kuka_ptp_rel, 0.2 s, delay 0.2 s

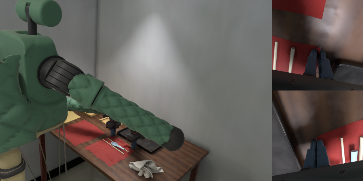R joints 53 49 -89 108 57 -73 -26, 619 -215 13, 0 0 -100, -100 -1 0, 2. L joints 33 24 -64 101 40 -95 -27, 621 -2 13, 0 0 -100, 100 1 0, 7. Torso joints 856. Base. Camera -443 -1088 957, 71 60 -35, 67 -74 9

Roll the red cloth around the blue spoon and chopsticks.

R: PTP_REL {A1 0.25, A2 0.24, A3 0.19, A4 0.56, A5 0.23, A6 -0.43, A7 0.11}
R: GRIP(3.4)
L: PTP_REL {A1 0.12, A2 0.08, A3 0.13, A4 0.66, A5 0.19, A6 -0.58, A7 0.29}
L: GRIP(5.8)
